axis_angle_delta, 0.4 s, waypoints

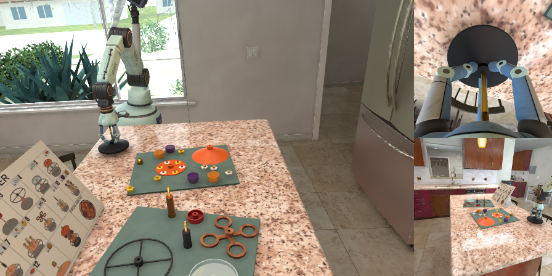R -50 -550 970, 0 -3 -100, -6 -100 3, 24, tips 0 -19 146, 17 10 146, -17 10 146. Base. Camera 482 -1909 1590, -4 91 -42, 100 2 -6

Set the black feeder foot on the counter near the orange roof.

position: 1.8 6.9 0.7; rotation: 0.99 0.10 -0.08 0.3; gripper: 0.9; thumb: 0.0 2.3 -1.3; index: -2.9 -1.6 -2.1; middle: 2.9 -1.6 -2.1
base: 0.0 0.0 0.0
